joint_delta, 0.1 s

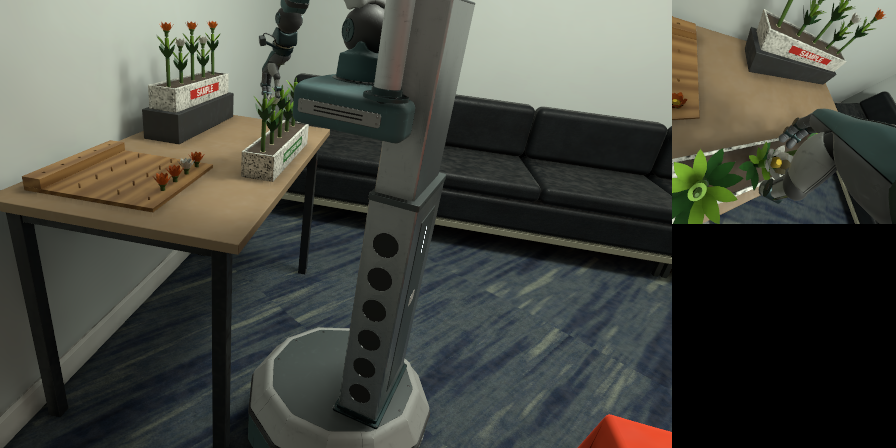R joints 35 29 120 9 0, 454 -253 999, -21 15 -97, 79 -55 -26, 63, tips 15 8 124, 23 86 125, 6 86 125. Torso joints 752. Base. Camera -341 1052 1281, 34 -84 -43, -90 -42 11

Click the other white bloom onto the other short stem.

R489465497539501499t500499500i500500500m500500500 B500500500
